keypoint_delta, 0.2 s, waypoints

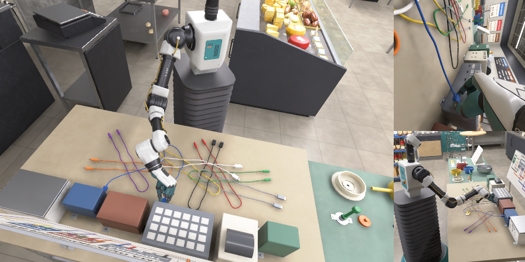R -78 859 360, -13 71 -69, 98 0 -20, 3, tips 16 34 124, 16 59 126, 7 45 63, -10 43 55, -22 42 51. Base. Camera 910, 5 75 66, 100 -7 0

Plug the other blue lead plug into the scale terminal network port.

R489501487506498497498498499t504537481i508462479m500500501r500499501l501499501 B500500500
